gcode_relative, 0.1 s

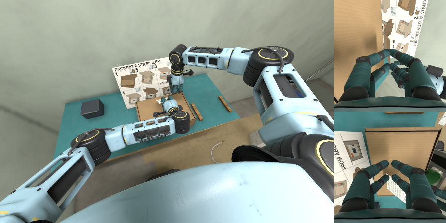R 549 -205 226, 1 0 -100, -100 0 -1, 4, tips 19 -11 131, 19 10 131, -19 11 132, -19 -10 131. L 482 -125 236, 88 0 -48, 48 0 88, 0, tips 19 5 130, 19 -7 129, -19 -7 130, -19 5 131. Base. Head -18 57. Camera 120 -15 718, 52 -17 -84, -30 -95 0

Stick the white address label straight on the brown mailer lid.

T1 G91 G1 X0.0 Y0.0 Z0.0 A0.0 B0.0 C0.0 S4.8
T2 G91 G1 X0.9 Y-0.3 Z-9.0
